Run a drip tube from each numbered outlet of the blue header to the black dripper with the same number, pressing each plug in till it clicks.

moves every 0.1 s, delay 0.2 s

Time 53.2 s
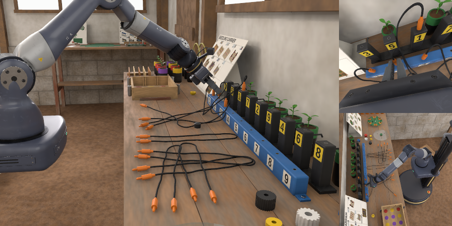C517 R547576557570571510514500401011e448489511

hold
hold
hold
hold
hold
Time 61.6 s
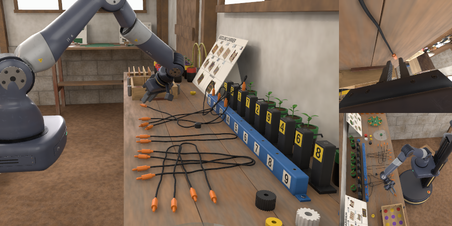C517 R473590571450571549429499429021e450491509

R499507499
R500505499
R500502499
hold
R499500499500500500479
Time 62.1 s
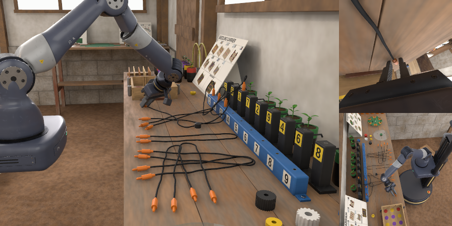C517 R472595573449571549430499428021e452494511

hold
hold
hold
hold
hold
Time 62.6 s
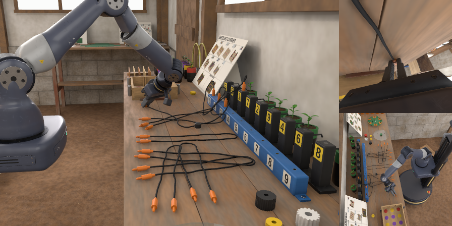C517 R472595573449571549430500428011e452494511

R499485499497500497500
R501469499494499493500
R511460501491496490500
R521459504490493488500
R529462506489490487500
R533468507490489488500
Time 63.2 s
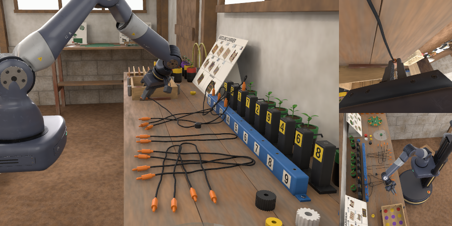C517 R474584573455579542432500427011e446487510

R536470507491489488500
R536470506492489487500
R534470507492489486500
R534471507492489486500
R533473505493489486500
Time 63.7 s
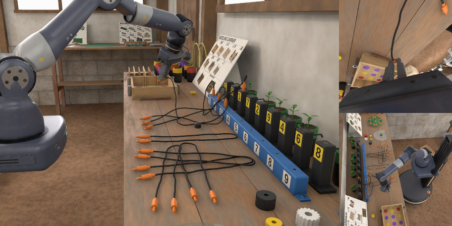C517 R492566577470593519448500415011e446490515

R531474502494489486500
R525476497495489485500
R521477492495489485500
R520478491496489484500
R522482493496490484500
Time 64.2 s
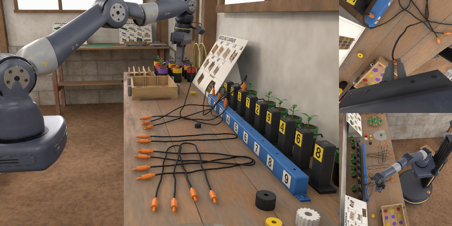C517 R509552580494600502466500406011e449503523

R525485496496490484500
R528488498497490484500
R532491499498489484500
R535494501499489483500
R537497502499490484500
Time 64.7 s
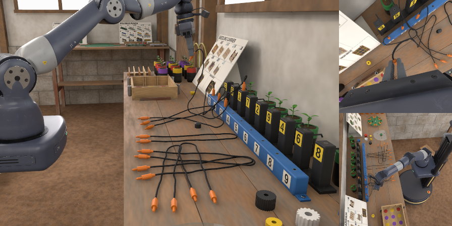C517 R523543577523597496485500401011e447499523

R536499502500491484500
R537501503501491485500
R538501503501491485500
R538510504501492485500
R536519504502494486500
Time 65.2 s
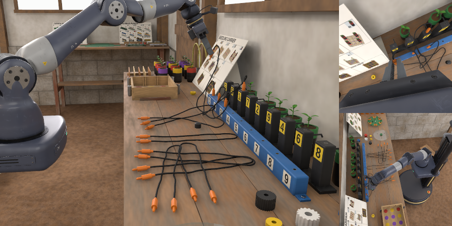C517 R542542578550587502504500400011e449502522

R527527503502496489500
R517532501502498492500
R508529498501499495500
R503525496501500496500
R500516497
